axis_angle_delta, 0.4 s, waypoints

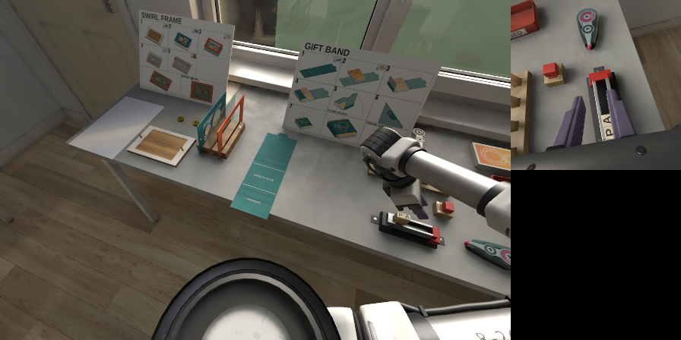R 482 -439 102, -32 -63 -71, -89 45 1, 28. Base. Camera 244 -7 616, 61 -6 -79, -9 -100 0

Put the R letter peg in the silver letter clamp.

position: 8.0 -13.0 0.6; rotation: -0.33 0.54 -0.77 0.1
base: 0.0 0.0 0.0
